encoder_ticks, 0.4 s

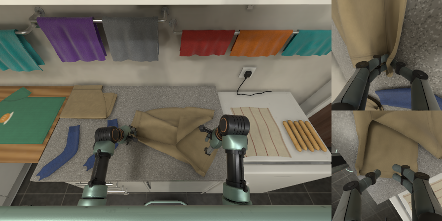R joints -7 -6 122 0 -107 23, 394 -195 262, 13 10 -99, 91 -42 8, 25, tips 0 -22 145, 12 20 147, -12 20 146. L joints -6 -2 100 12 -67 -28, 492 180 174, 46 -21 -86, -78 37 -50, 1, tips 0 15 144, 12 -2 146, -12 -3 146. Torso joints 918. Base. Head 0 54. Camera 125 0 909, 58 0 -81, 0 -100 0
1973,1982,3434,2051,826,2314,25,0,-22,145,12,20,147,-12,20,146,1982,2030,3182,2185,1290,1732,1,0,15,144,12,-2,146,-12,-3,146,918,0,0,2048,2047,2667

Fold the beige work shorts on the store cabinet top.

1973,1984,3433,2053,826,2316,25,0,-21,145,12,21,147,-12,20,146,1990,1982,3171,2140,1291,1724,0,0,-12,129,12,21,133,-12,19,132,917,-3,20,2049,2047,2667
